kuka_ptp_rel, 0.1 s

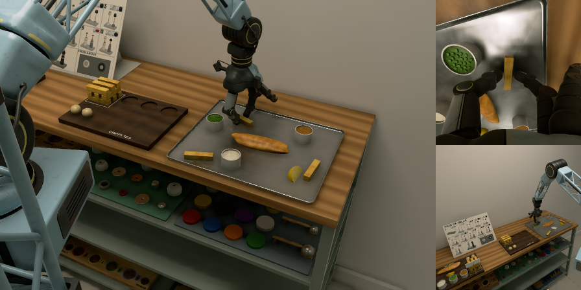R joints 22 54 -11 90 14 35 -2, 713 -370 890, 4 -3 -100, 80 -60 5, 23, tips 0 -24 175, 30 121 160, 0 22 178, -30 124 158. Torso joints 606. Camera -404 -406 1600, 80 8 -60, 10 -99 1

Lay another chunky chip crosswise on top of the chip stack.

GRIP(23.6)
SET_index({index_x 0.0, index_y -1.1, index_z 0.9})
